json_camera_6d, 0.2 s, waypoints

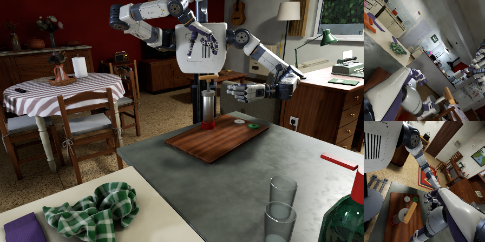R 92 -311 1109, 4 93 37, 98 -11 17, 96, tips 16 -12 123, 24 106 124, 6 107 126, -10 40 66, -21 39 59. L 226 -151 1097, -79 -20 57, 61 -31 73, 51, tips 14 -14 124, 23 -79 125, 6 -79 125, -10 -40 66, -21 -39 59. Base. Camera 519, -4 -93 -37
{"right": {"position": [0.092, -0.311, 1.109], "rotation": [-0.200, -0.356, 0.913, 0.979, -0.112, 0.171], "gripper": 0.096, "thumb": [0.016, -0.012, 0.123], "index": [0.024, 0.106, 0.124], "middle": [0.006, 0.107, 0.126], "ring": [-0.010, 0.040, 0.066], "little": [-0.021, 0.039, 0.059]}, "left": {"position": [0.226, -0.151, 1.097], "rotation": [-0.036, -0.929, -0.367, 0.606, -0.313, 0.731], "gripper": 0.051, "thumb": [0.014, -0.014, 0.124], "index": [0.023, -0.079, 0.125], "middle": [0.006, -0.079, 0.125], "ring": [-0.010, -0.040, 0.066], "little": [-0.021, -0.039, 0.059]}, "base": [0.000, 0.000, 0.000]}

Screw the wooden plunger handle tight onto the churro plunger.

{"done": true}
